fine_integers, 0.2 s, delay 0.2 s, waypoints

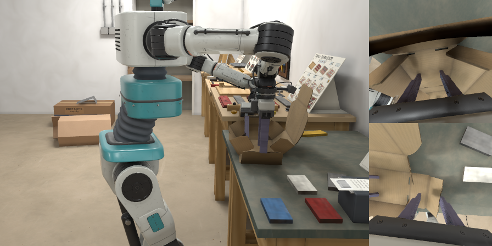R 382 -199 850, 1 3 -100, -36 -93 -3, 62. L 463 9 799, -23 -58 -78, 93 -37 0, 60. Base. Camera -199 -1328 1225, 26 94 -23, 96 -26 0
38242,-19892,84992,-30542,5714,-56,6160,46289,884,79942,22011,14912,-7714,6029,0,0,0

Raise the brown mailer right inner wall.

37329,-22489,80575,-30435,5703,-30,6041,46175,862,78554,22124,15017,-7577,6041,-3,-13,4
